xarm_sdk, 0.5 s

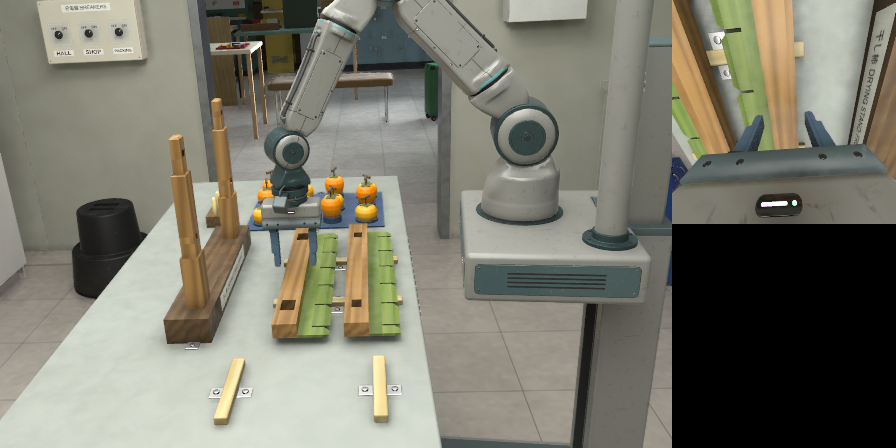R 493 104 51, 0 0 -100, 99 11 0, 59. Base. Camera 211 1263 581, 16 -92 -36, -99 -15 -5
arm.set_servo_cartesian([492.8, 103.5, 50.9, -179.9, 0.3, 96.3])
arm.set_gripper_position(453)
base.move(0.0, 0.0, 0.0)

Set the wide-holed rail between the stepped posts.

arm.set_servo_cartesian([492.6, 103.0, 26.3, -180.1, 0.3, 96.2])
